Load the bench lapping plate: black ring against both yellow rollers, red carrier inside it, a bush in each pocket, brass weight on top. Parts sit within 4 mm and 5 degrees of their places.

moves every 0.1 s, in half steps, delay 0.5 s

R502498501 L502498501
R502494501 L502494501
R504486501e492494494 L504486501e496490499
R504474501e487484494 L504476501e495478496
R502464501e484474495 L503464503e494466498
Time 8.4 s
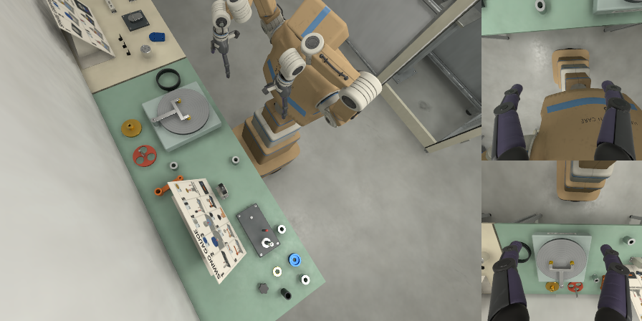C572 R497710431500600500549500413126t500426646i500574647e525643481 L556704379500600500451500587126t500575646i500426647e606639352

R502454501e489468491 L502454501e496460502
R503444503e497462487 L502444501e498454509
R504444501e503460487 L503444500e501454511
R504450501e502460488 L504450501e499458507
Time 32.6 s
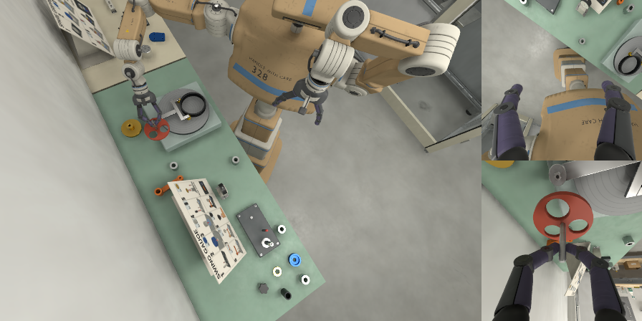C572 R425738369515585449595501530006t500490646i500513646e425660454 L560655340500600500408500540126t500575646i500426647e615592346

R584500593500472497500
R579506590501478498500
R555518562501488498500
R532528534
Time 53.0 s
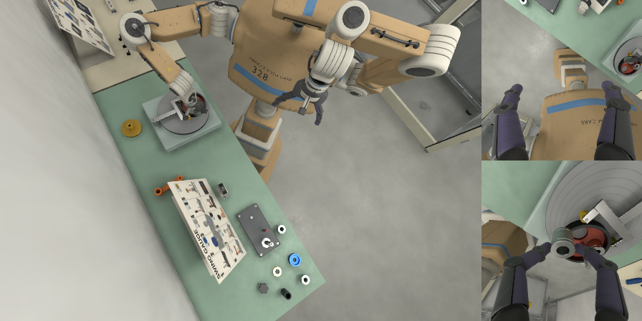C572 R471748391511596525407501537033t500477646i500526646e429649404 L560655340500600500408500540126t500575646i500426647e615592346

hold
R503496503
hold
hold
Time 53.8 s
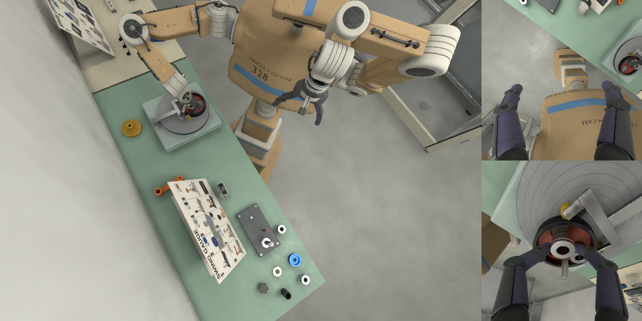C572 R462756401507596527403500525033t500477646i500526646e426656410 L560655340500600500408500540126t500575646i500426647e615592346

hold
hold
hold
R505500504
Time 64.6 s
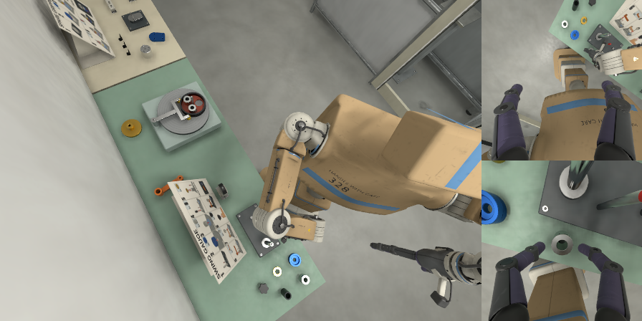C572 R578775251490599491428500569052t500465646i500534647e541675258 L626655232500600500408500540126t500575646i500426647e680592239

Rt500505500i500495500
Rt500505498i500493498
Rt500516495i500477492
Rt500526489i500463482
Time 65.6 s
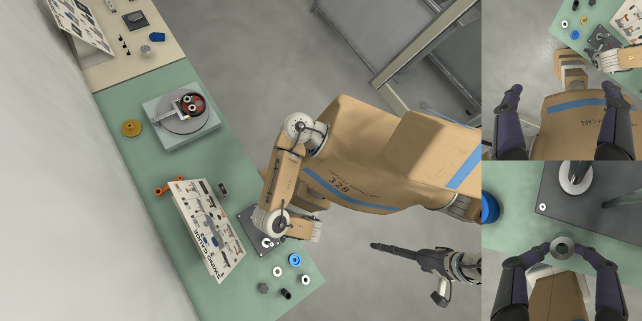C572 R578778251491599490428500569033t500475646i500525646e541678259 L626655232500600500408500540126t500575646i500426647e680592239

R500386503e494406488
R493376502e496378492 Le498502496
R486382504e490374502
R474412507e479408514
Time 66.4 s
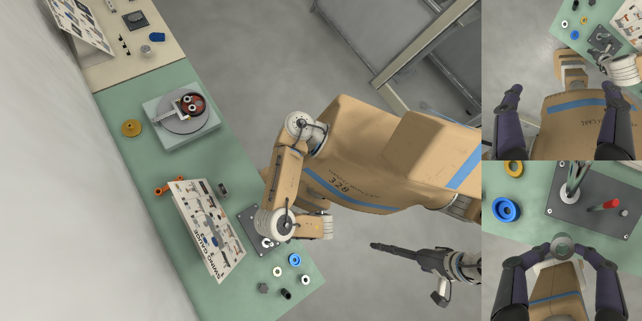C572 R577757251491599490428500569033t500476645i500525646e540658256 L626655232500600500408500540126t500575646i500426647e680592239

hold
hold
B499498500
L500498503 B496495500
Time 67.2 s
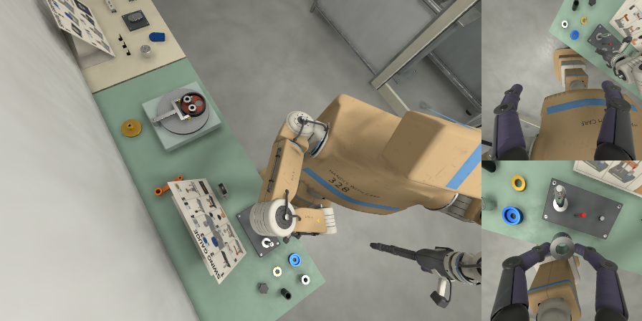C572 R572744252491599490428500569033t500476645i500525646e535645259 L626655232500600500408500540126t500575646i500426647e680592238

B483475500
B481472500
B478470500
B476466500
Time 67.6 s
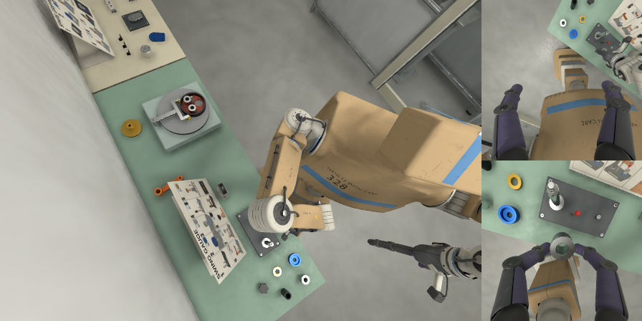C572 R570744256490599490428500569033t500476645i500525646e533645262 L624655235500600500408500540126t500575646i500426647e678592242

B474462501
B471460501
B469457500
B468455500
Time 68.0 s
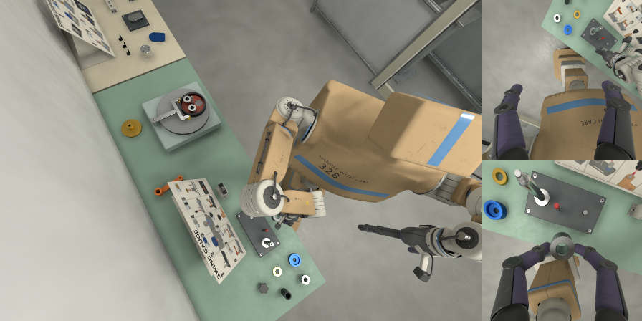C572 R563744266490599490428500569033t500476645i500525646e527645273 L617655246500600500408500540126t500575646i500426647e672592252

B467453500
B466452500
B465450500
B463448500
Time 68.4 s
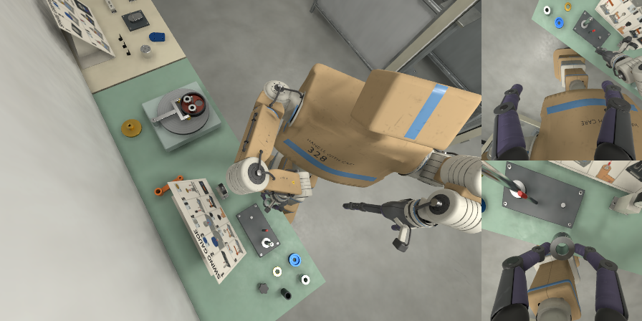C572 R555744279490599490428500569033t500476645i500525646e517645288 L609655259500600500408500540126t500575646i500426647e662592268

B462447500
B462446501
B462446501
B462446500
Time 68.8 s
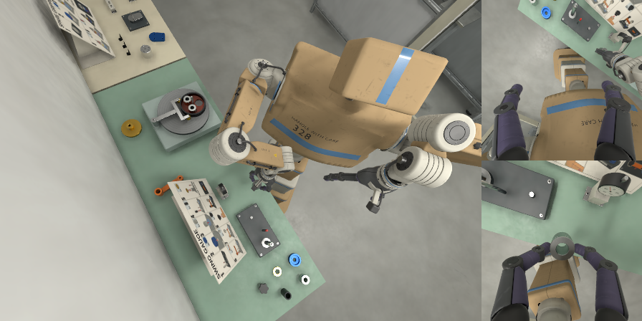C572 R543744300491599490428500569033t500476645i500525646e505645309 L597655280500600500408500540126t500575646i500426647e650592288

B461446500
B462447500
B462446500
B464448500
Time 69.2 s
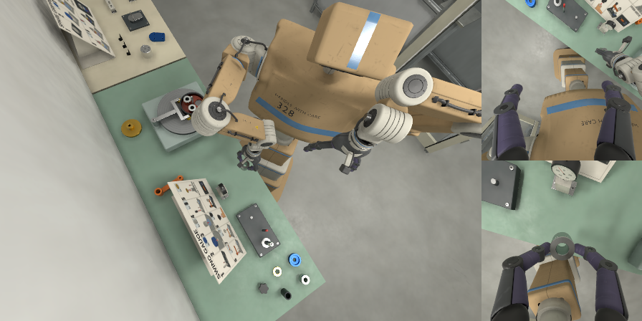C572 R529744322491599490428500569033t500476645i500525646e491645332 L583655302500600500408500540126t500575646i500426647e636592312

B465450501
B465451501
B466453500
B467454500
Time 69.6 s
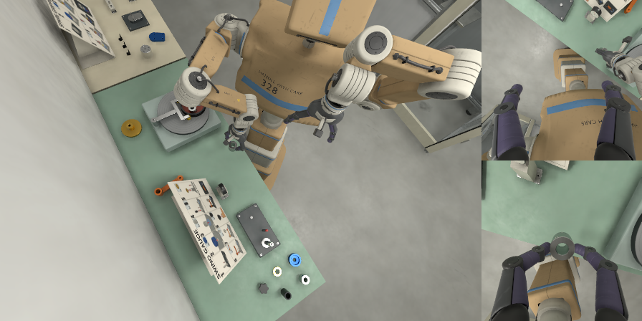C572 R513745348491599490428500569033t500476645i500525646e477645355 L567655328500600500408500539126t500575646i500426647e622592335

B470457500
B471459500
B473462500
B475465500
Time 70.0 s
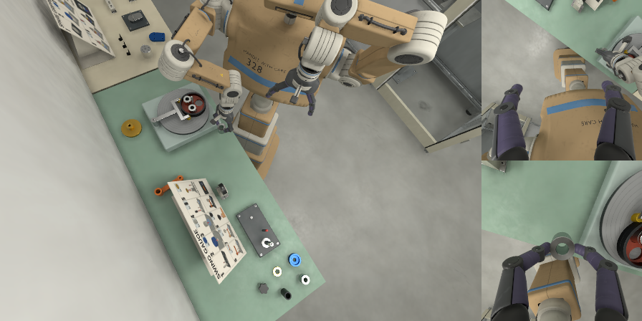C572 R500745370491599490427500569033t500476645i500525646e463645377 L554655351500600500408500539126t500575646i500426647e608592357

B477468500
B480472500
B483475500
B485478501
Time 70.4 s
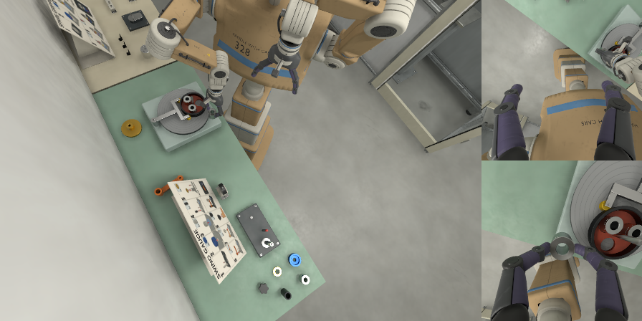C572 R489744388491599490427500569033t500476645i500525646e452645396 L543655368500600500408500539126t500575646i500426647e597592376

B487482501
B490486500
B493490500
B496494500
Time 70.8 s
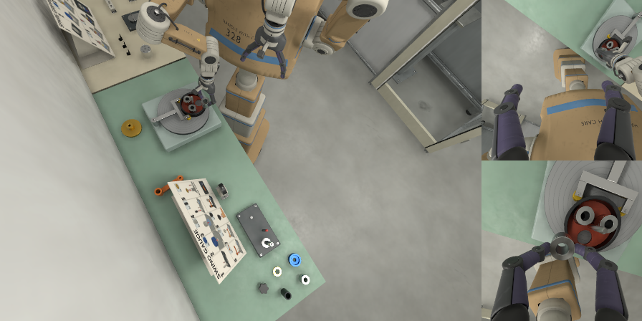C572 R479744404491599490427500569033t500476645i500525646e443645410 L533655384500600500408500539126t500575646i500426647e588592390

B498497500
hold
hold
hold
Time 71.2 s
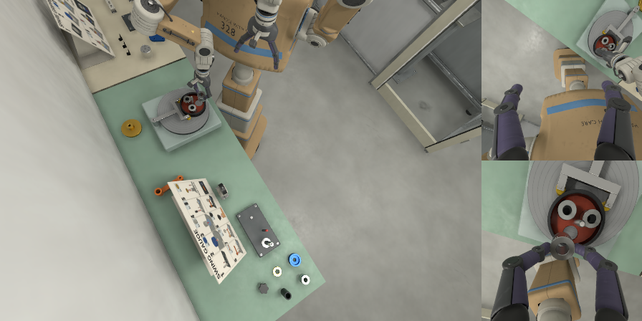C572 R474745412491599490427500569033t500476645i500525646e438645418 L528655392500600500408500539126t500575646i500426647e583592399

hold
hold
R499498502
R490506502
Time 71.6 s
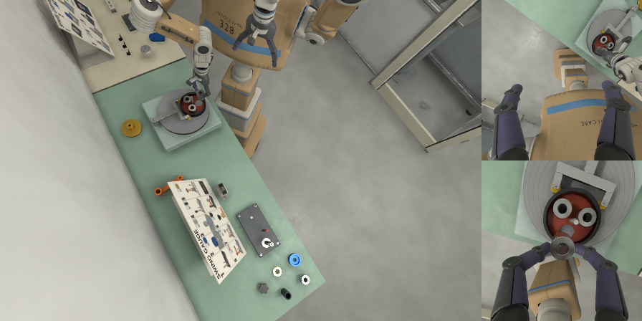C572 R473745414491599490427500569033t500476645i500525646e437645420 L527655394500600500408500539126t500575646i500426647e582592400

R482518503
R482530503
R487538503
R493538502
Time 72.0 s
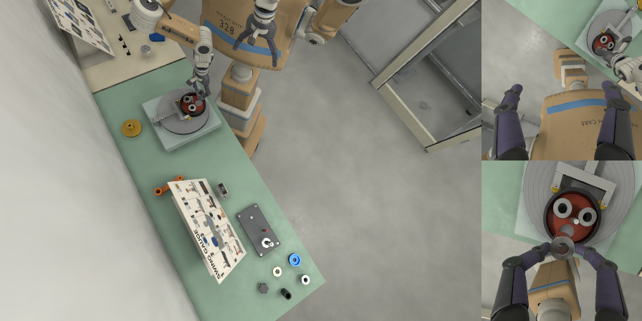C572 R474744414491599490427500569033t500476645i500525646e437645420 L528655394500600500408500539126t500575646i500426647e582592400

R497532503
R500516503
hold
hold
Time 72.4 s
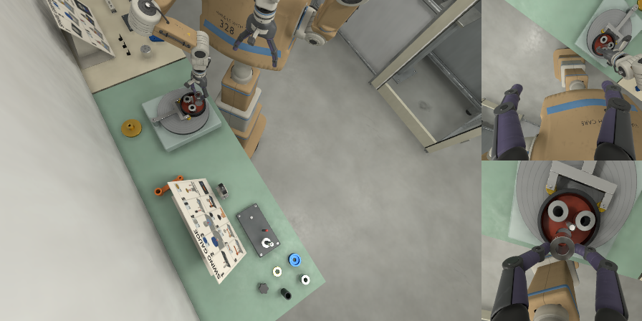C572 R471749414491599490427500569033t500476645i500525646e435649420 L528655394500600500408500539126t500575646i500426647e582592400

hold
hold
R503502503
R502510504500500503500
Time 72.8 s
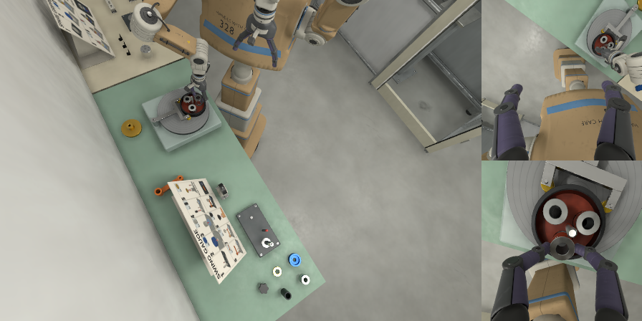C572 R470756414491599490427500569033t500476645i500525646e434655420 L528655394500600500408500539126t500575646i500426647e582592400

R502514504
R502514504
R502512501
R500510503
R500506503
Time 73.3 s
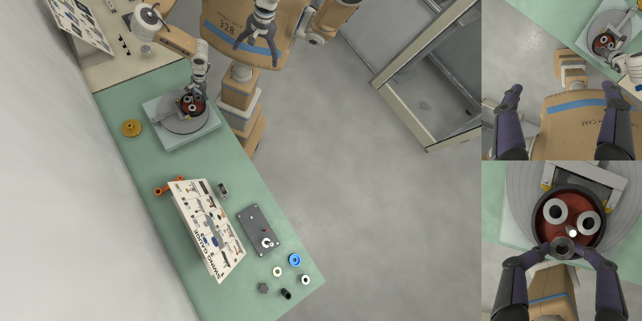C572 R470756414491599490427500569033t500476645i500525646e434655420 L528655394500600500408500539126t500575646i500426647e582592400

hold
hold
Rt500521492i500467486
Rt500507498i500488497
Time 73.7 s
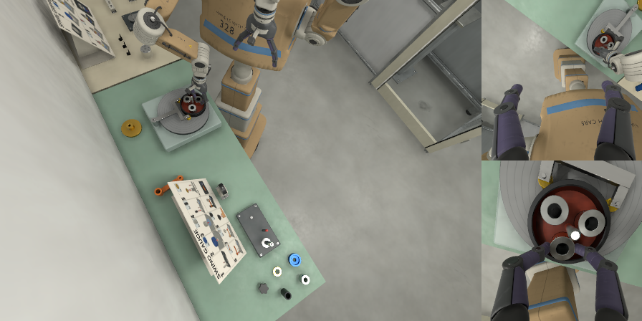C572 R470760414490599490427499569033t500476645i500525646e435658420 L528655394500600500408500539126t500575646i500426647e582592400

Rt500499500i500501500
Rt500497500i500503500
Rt500495500i500504500
Rt500494500i500505500
hold
Ri500502500
hold
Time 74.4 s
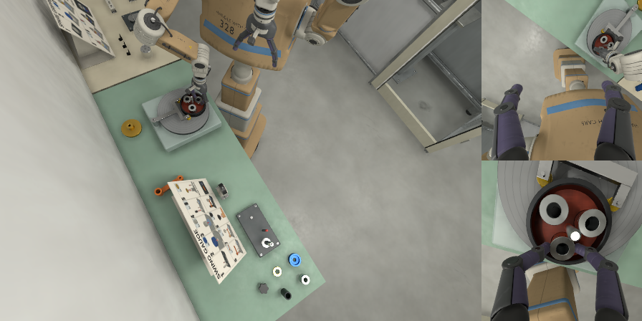C572 R470761414490599490427499569035t500475645i500527646e435659420 L528655394500600500408500539126t500575646i500426647e582592400

Rt500498501
hold
Rt500497501
hold
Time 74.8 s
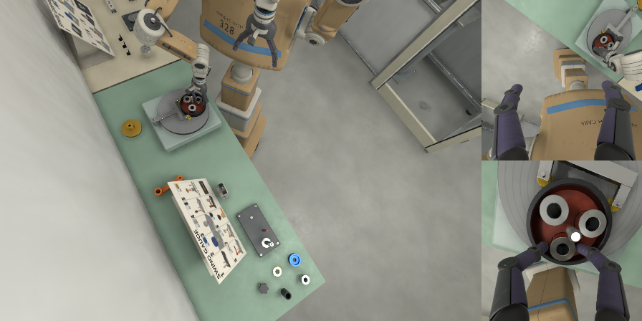C572 R470761414490599490427499569046t500469645i500532646e435659420 L528655394500600500408500539126t500575646i500426647e582592400

R502496501t500492500i500504500
R502480501t500491500
R496460499
R463452488499498502500
R430454475497496503500t500501500
R401470467496494505500t500503500
R388488461492492507500
R382496459491490508500e427488552
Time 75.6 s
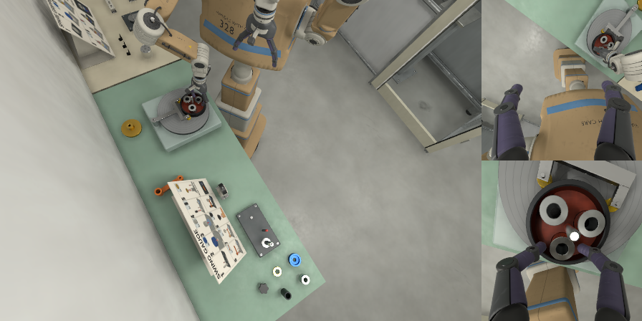C572 R470760414490599490427499569054t500464646i500535646e435658420 L527655394500600500408500539126t500575646i500426647e582592400

R385498461491490508500e432498556
R385496458489490507500e429514563
R386498460489490507500e438518561
R385498458489490507500e448522558
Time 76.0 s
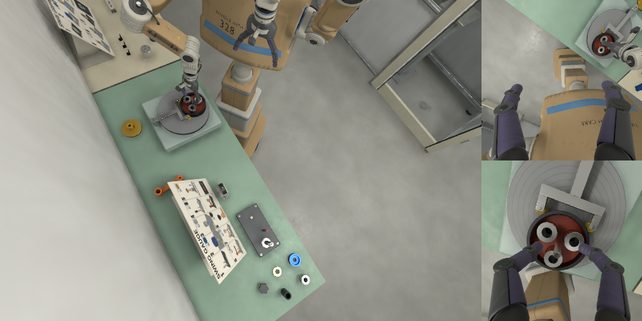C572 R460752410489599488426499567058t500461646i500536646e424650425 L528655394500600500408500539126t500575646i500426647e582592400

R385500461491488508500
R383498460488488508500
R386500457488488508500e476520537
R387514458489490507500e481534526
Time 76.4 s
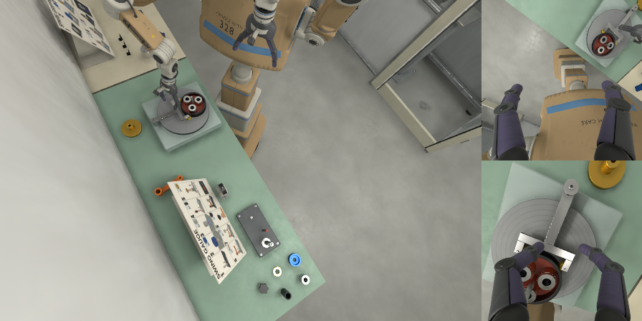C572 R435751401485597482422500562056t500463646i500536646e409650438 L527655394500600500408500539126t500575646i500426647e582592401

R396534463489490507500
R415560468491492505500
R439578477
R470572486496498502500
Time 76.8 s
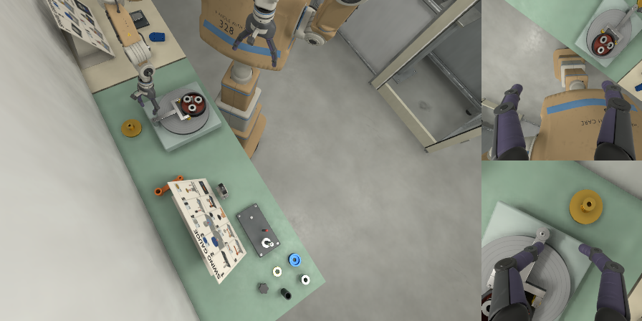C572 R408752391482595473417500555056t500463646i500536646e400653449 L527655394500600500408500539126t500575646i500426647e582592401

R492554494496498502500
R506528499
R507510501
hold
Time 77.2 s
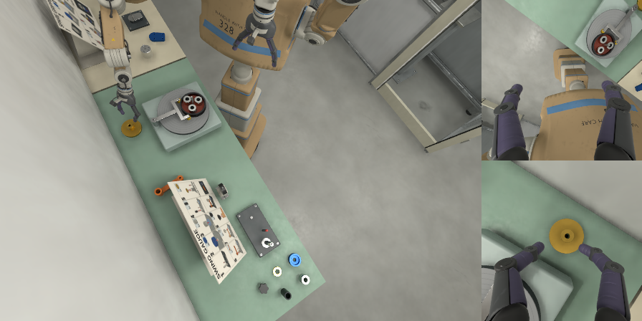C572 R385759383481592467413500550056t500463646i500536646e398661451 L527655394500600500408500539126t500575646i500426647e582592400

hold
hold
hold
R506496502
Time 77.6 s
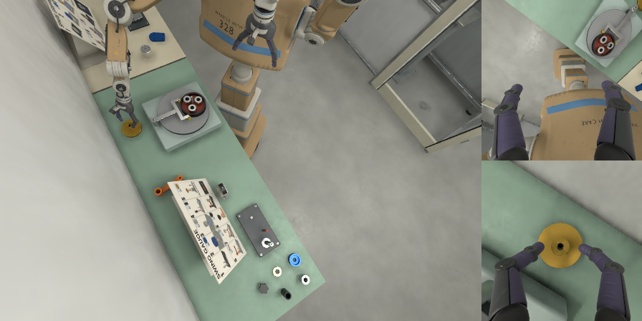C572 R381771381480592465413500548056t500463646i500536646e401670448 L527655394500600500408500539126t500575646i500426647e583592401

hold
hold
hold
R503510503t500505500i500495500
R503524503
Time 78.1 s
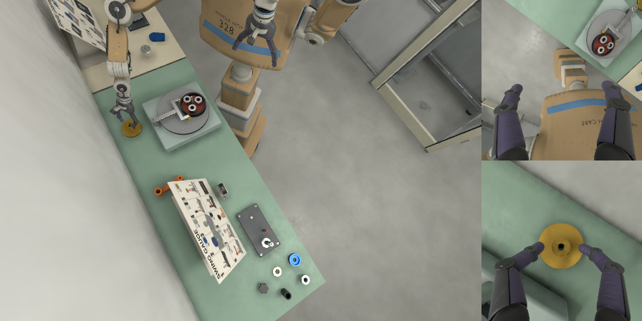C572 R381772381480591465413500549056t500463646i500536646e402671448 L527655394500600500408500539126t500575646i500426647e582592401

R503532503t500505500
R504530501t500505500i500495500
R504516501t500505500i500495500
R503504503t500505500
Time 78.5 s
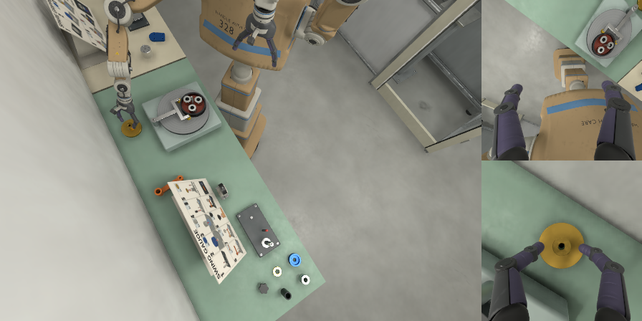C572 R381772381480591464413500549056t500463646i500536646e402671448 L527655394500600500408500539126t500575646i500426647e582592401

Rt500505500i500496500
R503496503t500505500i500496500
Rt500505500i500496500
Rt500499500i500496500
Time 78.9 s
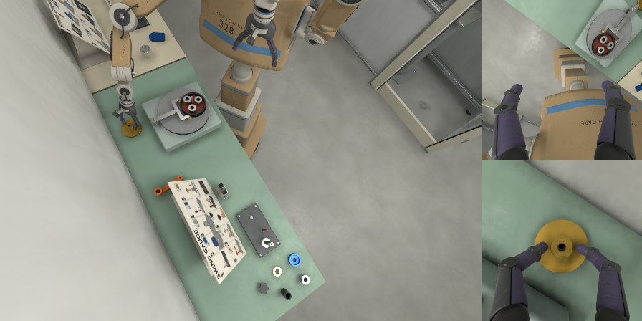C572 R381779381481592465413500549043t500470646i500530646e404676446 L527655394500600500408500539126t500575646i500426647e582592401

Rt500506498i500492498
Rt500517494i500476491
Rt500528488i500463482
Rt500529487i500461480
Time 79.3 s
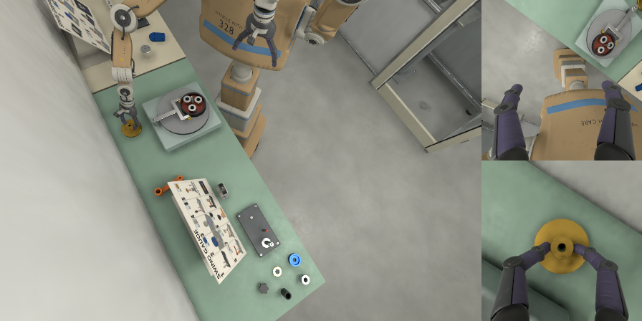C572 R381779381480591464413500549034t500475646i500526646e404676446 L527655394500600500408500539126t500575646i500426647e582592401

Rt500529486i500460479
Rt500528487
R500494503
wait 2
R502474504
R502450504
R501412498
R504384498
R510360500
R518360507
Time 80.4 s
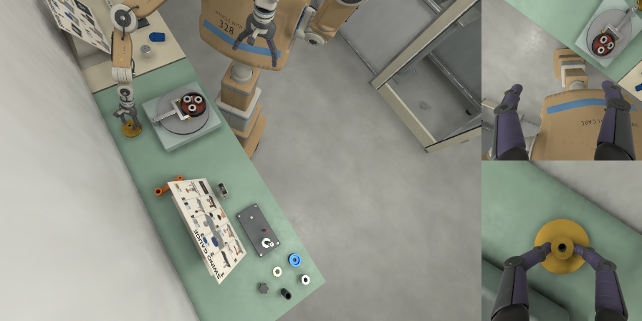C572 R381779381481591464412500548029t500478645i500523646e404676446 L527655394500600500408500539126t500575646i500426647e582592401

R535368510
R557384518
R584408526
R602436533
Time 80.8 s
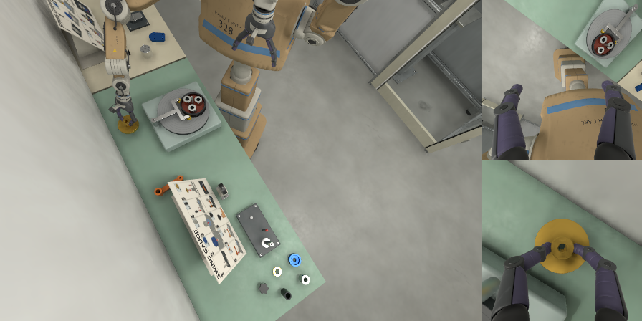C572 R381766381480591465413500549029t500478645i500523646e399666450 L527655394500600500408500539126t500575646i500426647e583592401

R618460538e510472488
R620476540e517478473
R623488542e526488454
R620490543e535488444
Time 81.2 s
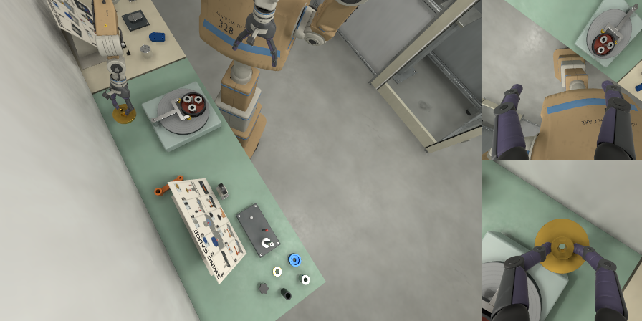C572 R387741384480591464413500549029t500478645i500523646e395651457 L527655394500600500408500539126t500575646i500426647e583592400

R620492543e548486431
R621492541e565482419
R625492542e594466406
R624490543e623448404
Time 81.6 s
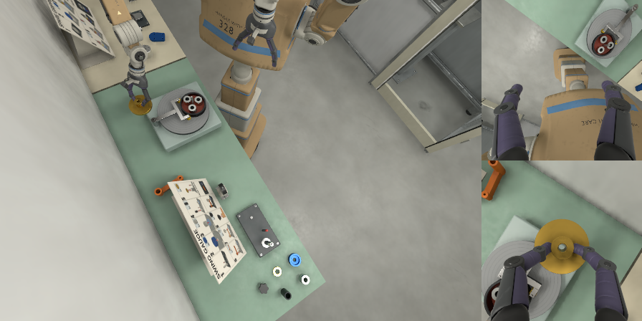C572 R406734390480591464413500549029t500478645i500523646e396645456 L527655394500600500408500539126t500575646i500426647e583592400

R617490543e643452415
R608496541e646462433
R579506533e619480457
R549514522e578498476
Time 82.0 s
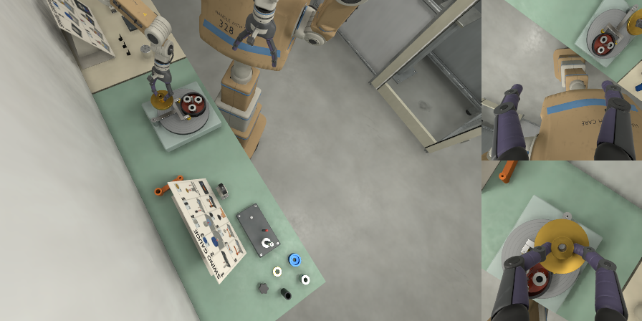C572 R433734400480591464413500549029t500478645i500523646e406643442 L527655394500600500408500539126t500575646i500426647e582592400

R521508512e530506491
Re507502498
hold
hold
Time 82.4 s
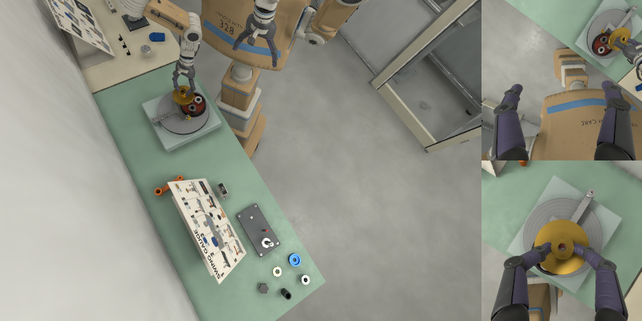C572 R454734407480591464413500549029t500478645i500523646e434634424 L528655394500600500408500539126t500575646i500426647e582592401

R502492504
hold
R502496504e499500502
R503502503e506506499
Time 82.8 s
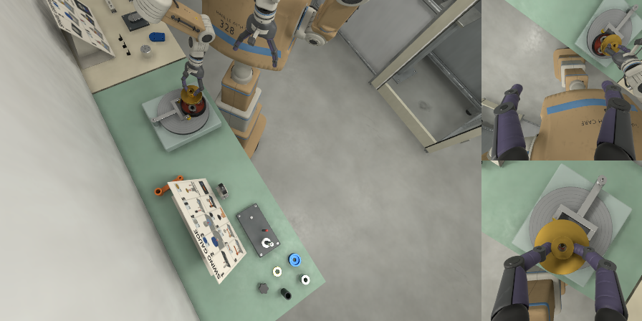C572 R463737410480591465413500549029t500478645i500523646e445635420 L528655394500600500408500539126t500575646i500426647e582592401

R503508503e505512497
R503510503e503514497
R502512504e503518497
R502518504e501526496
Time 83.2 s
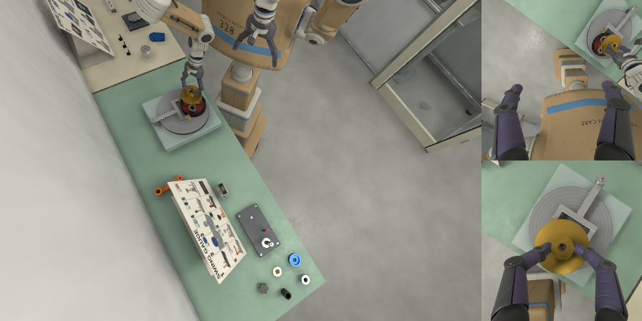C572 R463737410480591465413500549029t500478645i500523646e444635420 L528655394500600500408500539126t500575646i500426647e582592401

R500524503e499532494
R502530504e502536494
R502530504500500500500e502534494
R502524504e501530496
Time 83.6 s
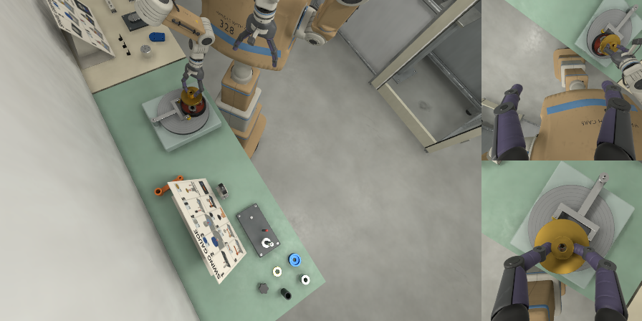C572 R463740410480591465413500549029t500478645i500523646e446637419 L528655394500600500408500539126t500575646i500426647e582592400

R500512503e501516498
R502502504
R502494504
hold
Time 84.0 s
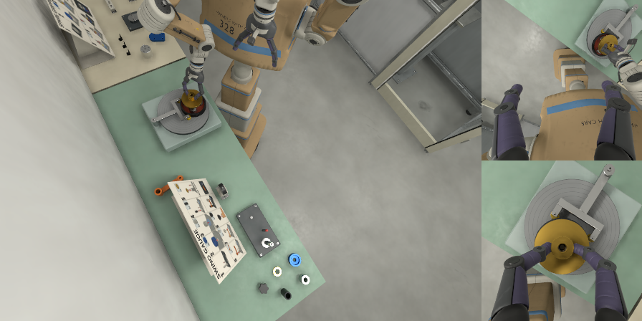C572 R463745410480591465413499549029t500478645i500523646e446644418 L528655394500600500408500539126t500575646i500426647e582592400

hold
hold
hold
R500494503
